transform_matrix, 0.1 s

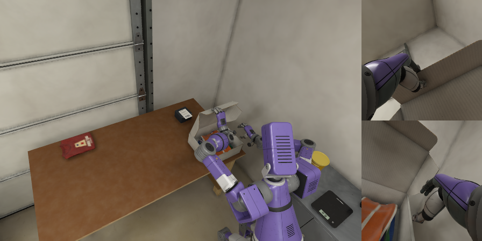R 576 -211 201, 61 6 -79, 78 -18 59, 64, tips 15 7 124, 21 86 125, 4 86 125, -12 86 122. L 677 -5 406, 99 -5 -15, -16 -2 -99, 0, tips 16 -40 123, 22 -54 125, 3 -53 126, -13 -54 122. Base. Camera -205 756 1390, 62 -35 -70, -42 -91 8
right matrix: 0.104 0.784 0.612 0.576 0.982 -0.177 0.059 -0.211 0.154 0.595 -0.789 0.201; gripper: 0.064; thumb: 0.015 0.007 0.124; index: 0.021 0.086 0.125; middle: 0.004 0.086 0.125; ring: -0.012 0.086 0.122
left matrix: -0.047 -0.155 0.987 0.677 -0.999 -0.018 -0.051 -0.005 0.026 -0.988 -0.154 0.406; gripper: 0.000; thumb: 0.016 -0.040 0.123; index: 0.022 -0.054 0.125; middle: 0.003 -0.053 0.126; ring: -0.013 -0.054 0.122
base: 0.000 0.000 0.000

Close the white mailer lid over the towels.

right matrix: 0.105 0.785 0.611 0.577 0.982 -0.177 0.059 -0.211 0.154 0.594 -0.790 0.201; ring: -0.012 0.087 0.122
left matrix: -0.039 -0.163 0.986 0.681 -0.999 -0.016 -0.042 -0.004 0.023 -0.986 -0.162 0.397; thumb: 0.017 -0.048 0.120; index: 0.020 -0.045 0.122; middle: 0.004 -0.043 0.122; ring: -0.012 -0.049 0.120
